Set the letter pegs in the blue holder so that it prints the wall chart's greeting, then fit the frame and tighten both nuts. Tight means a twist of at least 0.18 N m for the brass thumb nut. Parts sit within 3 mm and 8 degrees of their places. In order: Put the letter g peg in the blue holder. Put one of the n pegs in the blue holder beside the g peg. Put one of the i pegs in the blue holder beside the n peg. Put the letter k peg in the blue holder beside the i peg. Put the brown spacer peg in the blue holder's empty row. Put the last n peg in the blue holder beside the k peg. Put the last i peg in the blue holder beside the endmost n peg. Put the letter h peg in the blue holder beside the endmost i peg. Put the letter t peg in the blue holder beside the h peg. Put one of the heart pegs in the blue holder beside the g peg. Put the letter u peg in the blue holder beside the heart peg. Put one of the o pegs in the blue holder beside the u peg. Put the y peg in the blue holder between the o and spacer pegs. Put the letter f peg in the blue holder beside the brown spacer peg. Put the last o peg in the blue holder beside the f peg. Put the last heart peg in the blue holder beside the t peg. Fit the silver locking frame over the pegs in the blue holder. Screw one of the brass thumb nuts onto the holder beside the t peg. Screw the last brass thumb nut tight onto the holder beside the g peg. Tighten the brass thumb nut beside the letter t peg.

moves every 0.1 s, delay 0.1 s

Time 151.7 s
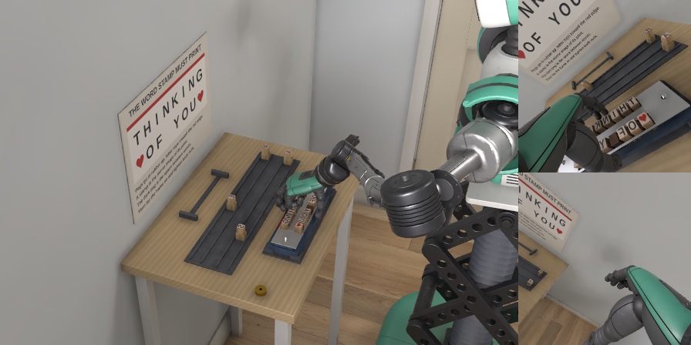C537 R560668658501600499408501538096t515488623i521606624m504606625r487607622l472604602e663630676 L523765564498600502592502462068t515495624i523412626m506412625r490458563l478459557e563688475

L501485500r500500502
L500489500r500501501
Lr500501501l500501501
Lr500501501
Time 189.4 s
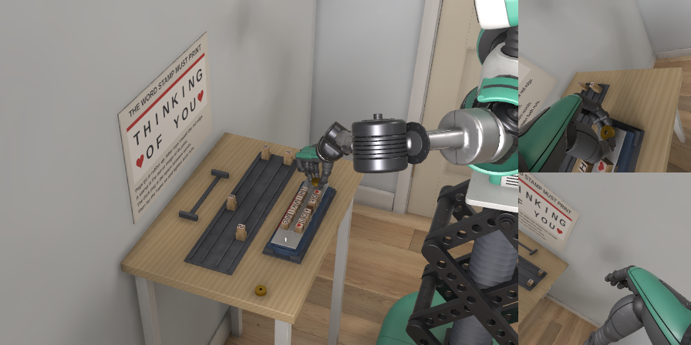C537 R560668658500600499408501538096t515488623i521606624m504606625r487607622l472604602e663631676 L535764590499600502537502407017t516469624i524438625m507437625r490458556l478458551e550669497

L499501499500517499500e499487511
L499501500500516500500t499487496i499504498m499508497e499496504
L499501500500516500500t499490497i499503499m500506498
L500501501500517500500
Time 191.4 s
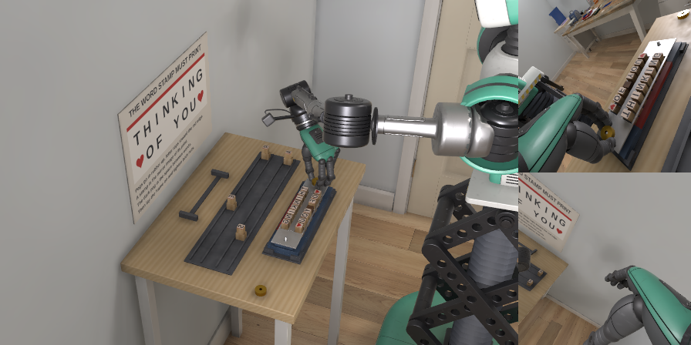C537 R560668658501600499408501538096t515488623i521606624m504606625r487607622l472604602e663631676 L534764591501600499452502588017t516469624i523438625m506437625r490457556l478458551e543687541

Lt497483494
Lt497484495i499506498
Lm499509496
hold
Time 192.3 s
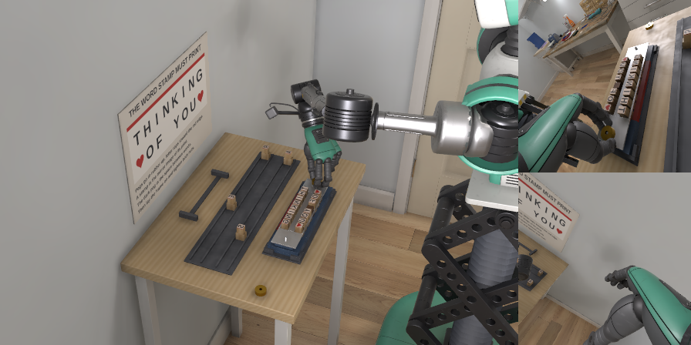C537 R560668658500600499408501538096t515488623i521606624m504606625r487607622l472604602e663631676 L534764590501600498461503592020t516472624i524437625m507436626r490457556l478458551e543687542

L500498500500477501500t500502500i500497500m500497500
L500496500500457501500t500503500i500496500m500496500e498505486
L499495499500444500500t500503500e497506478
L500495499500440500500m500497500r500501501l500501501e497504468
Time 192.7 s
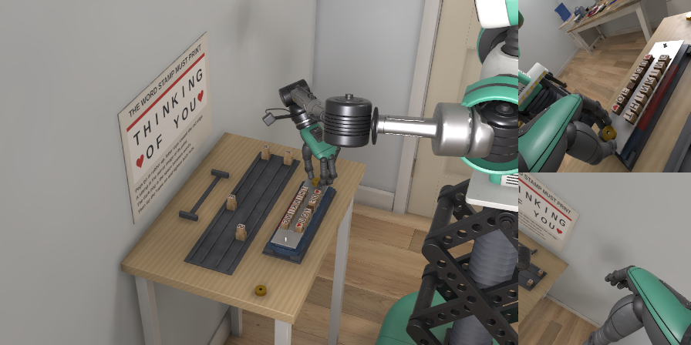C537 R560668658500600499408501538096t515488623i521606624m504606625r487607622l472604602e663631676 L534763591502600498422503562027t516474625i524433625m506432626r490457556l478458551e542689537

L500496499501440500500i500499500m500499500r500501502e498503459
L500496499501440500500r500502506l500501504e500501452
L500497499501440500500t499501500i500499501r500501504l501501503e503499447
L500499499500440500500r500501507l501501506
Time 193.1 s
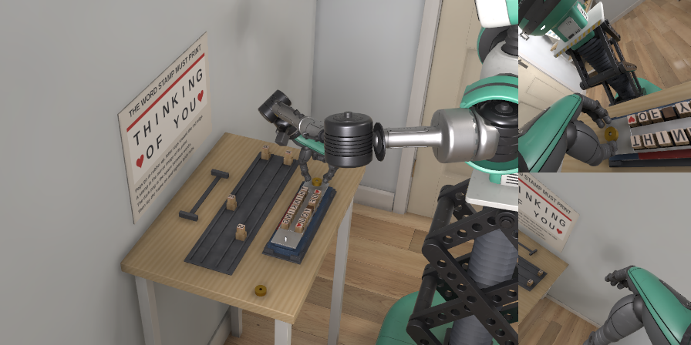C537 R560668658500600499408501538096t515488623i521606624m504606625r487607622l472604602e663630676 L534761591502600500400502494029t516475625i524432625m506431626r490459560l478460553e541689525

L500500499500440501500i500499500r500501505e512495444
L500499499501440501500r500501504l500501504
L501499499501442501500l500500502e518488451
L501500500501444501500r500500501
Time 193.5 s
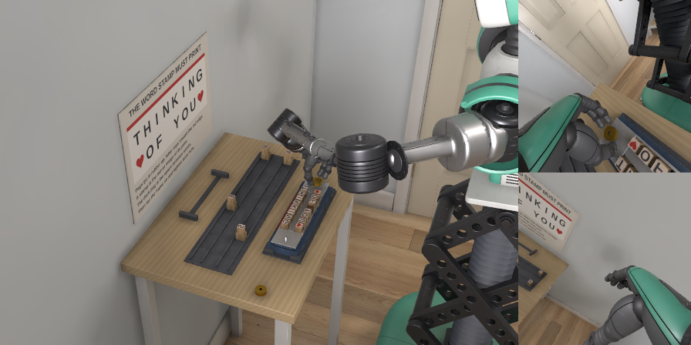C537 R560668658500600499408501538096t515488623i521606624m504606625r487607622l472604602e663630676 L534761590501600501438501422030t515476624i524431625m506431626r490460565l479461559e545688503

L501499501501453501500e513478475
L501498501502463501500
L500498500501469501500
L501500500500472500500
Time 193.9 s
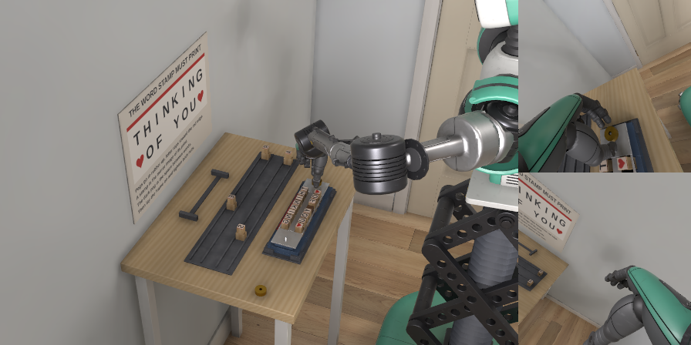C537 R560668658500600499408501538096t515488623i521606624m504606625r487607622l472604602e663631676 L534761590500600502499502400030t515476625i524431625m506431626r490460566l479461559e551678492

Re501500500 L501499500500472500500e503496496
L502500501500470500500e504514489
L500500501501468501500e504528488
L499499501501468501500e502529494
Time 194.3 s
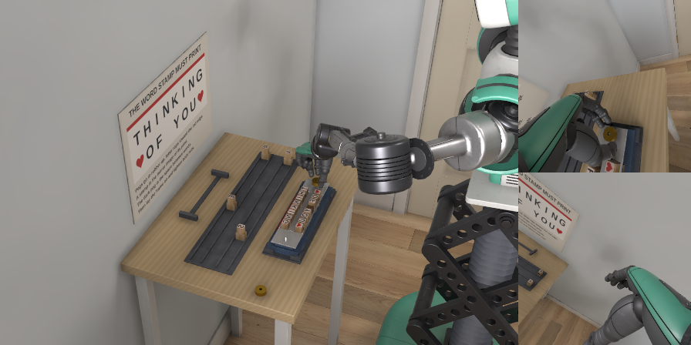C537 R560668658501600499408501538096t515488623i521606624m504606625r487607622l472604602e663631676 L535761590500600502534502406030t515476625i524431625m506431626r490460566l479461559e552679490

L498499500500460501500e498529502
L499499500500450501500
L499499501500442501500e482517535
L500499502500440501500
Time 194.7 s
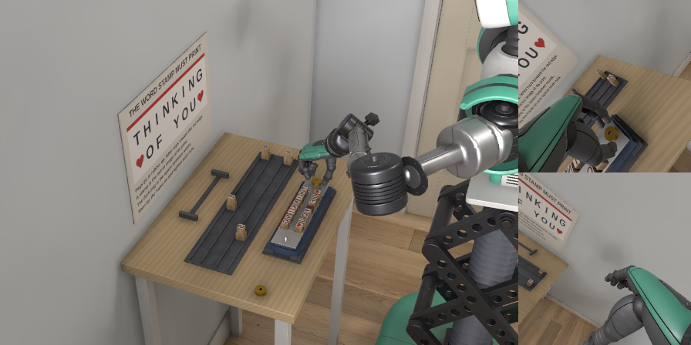C537 R560668657500600499408501538096t515488623i521606624m504606625r487607622l472604602e663630676 L534761590499600502587502451030t515476625i524431625m506431626r490460566l479461559e549691494

L500500502499440501500e478511558
L501502501499440501500e483512562
L500503500499440501500e489512559
L501504500498441500500e493502556
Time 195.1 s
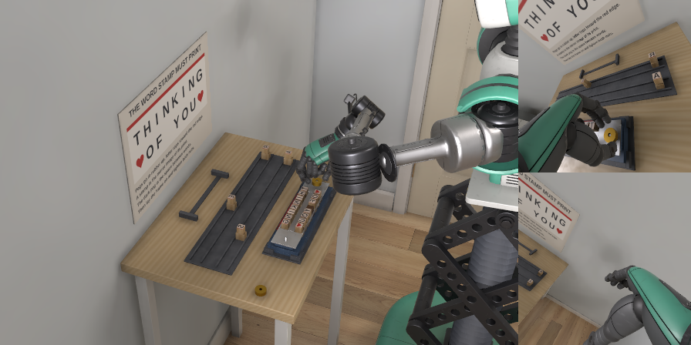C537 R560668658501600499408501538096t515488623i521606624m504606625r487607622l472604602e663631676 L534762591497600501598502521030t515476625i524431625m506431626r490460566l479461559e544695511

L501505500498453499500e495491544
L501504500498470500500e497487529
L501503499499485500500e499492515
L500501499
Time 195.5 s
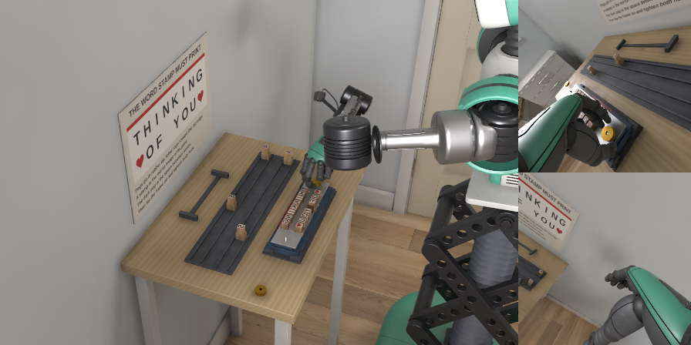C537 R560668658501600499408501538096t515488623i521606624m504606625r487607622l472604602e663631676 L534764591498600498570503572030t515476625i524431625m506431626r490460566l479461559e542693530

hold
hold
hold
hold
Lt500495500i500503500m500504500
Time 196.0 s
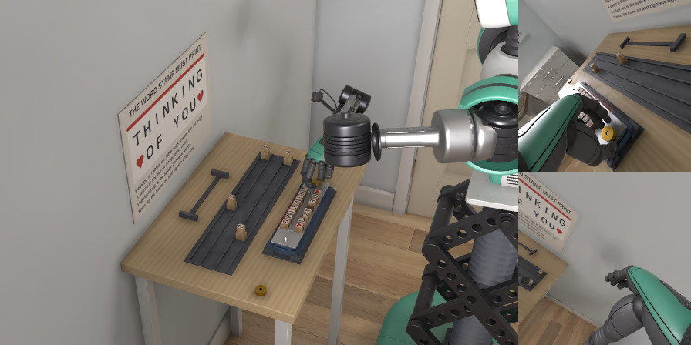C537 R560668658500600499408501538096t515488623i521606624m504606625r487607622l472604602e663631676 L534764590498600498569503572030t515476625i524431625m506431626r490460566l479461559e542693530

Lt500494500i500504500m500505500
Li500504500m500506500
Lt500499500i500504500
Lt500497499i500501500m500501499
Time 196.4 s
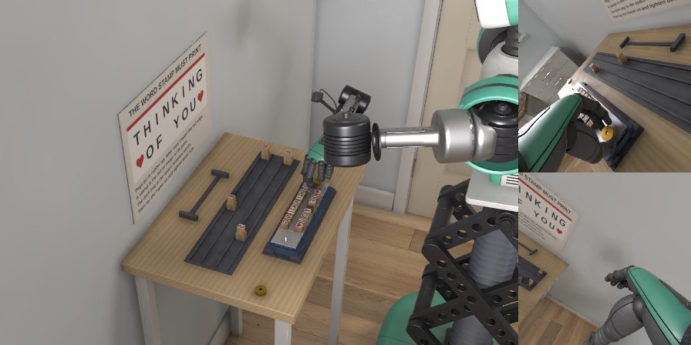C537 R560668658500600499408501538096t515488623i521606624m504606625r487607622l472604602e663631676 L534764590498600498569503572021t515472625i524436625m506436626r490460566l479461559e542693530

Lt501488497i499503499m500505498r500500498l500500499
Lt501486496i499504498m500506497r500500497l501500497
hold
L500499500500503500500t501485495i499505498m499507497r500500497l501499497
L500499500500514500500t502483495i499507499m499508497r500500497l500500498
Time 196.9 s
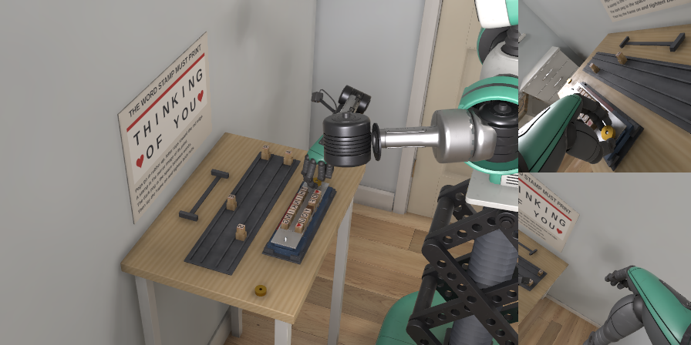C537 R560668658500600499408501538096t515488623i521606624m504606625r487607622l472604602e663631676 L534764590498600498569503572018t515470624i523436624m507437625r490460563l479461557e542693530

L500499500500527500500t502482494i499508498m499509496l500500498
L500499499500542500500t501481494i499509498m500510496r500500497l500500498e500483472
L499500499500553500500t500482494l500499498
L499500499500558499500t500480493r500499497l500499498e507481452
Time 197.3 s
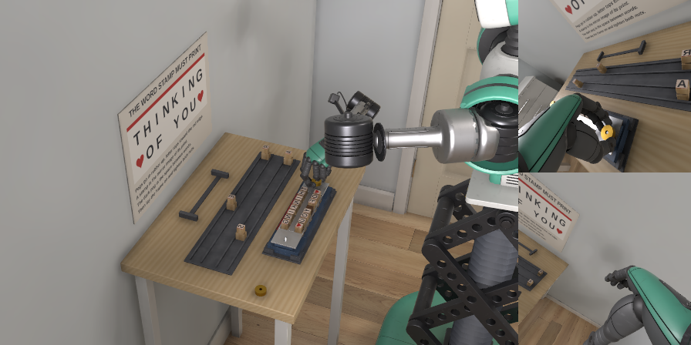C537 R560668658500600499408501538096t515488623i521606624m504606625r487607622l472604602e663631676 L534764590497600499597503526017t516469624i523437625m506438625r490460559l479460554e542687520

L500500500500559499500t500478492i499509497m500510496l500499498
L500500500500559500500t500477492e516487445
L500500500501559500500t500478492r499499499l500499499e519487449
L500501499501558499500t500479493i498508497r499499499l500499499
